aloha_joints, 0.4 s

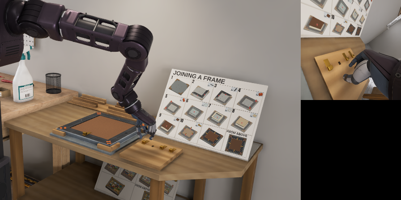R joints 50 82 -103 109 26 -68 140, 295 -467 55, 0 1 -100, 18 -98 -1, 15, tips 13 20 104, 13 58 105, 6 37 63, -8 34 56, -18 32 50. Torso joints 829. Base. Camera -907 -792 585, 92 24 -29, 27 -96 6
[0.880, 1.437, -1.805, 1.907, 0.462, -1.190, 2.437, 0.19, 0.013, 0.020, 0.104, 0.013, 0.058, 0.105, 0.006, 0.037, 0.063, -0.008, 0.034, 0.056, -0.018, 0.032, 0.050, 0.829, 0.000, 0.000, 0.000]

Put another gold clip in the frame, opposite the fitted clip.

[0.889, 1.367, -1.721, 1.482, 0.814, -1.132, 2.381, 0.20, 0.013, 0.020, 0.104, 0.012, 0.058, 0.105, 0.005, 0.036, 0.062, -0.008, 0.034, 0.055, -0.018, 0.033, 0.049, 0.829, 0.000, 0.000, 0.000]
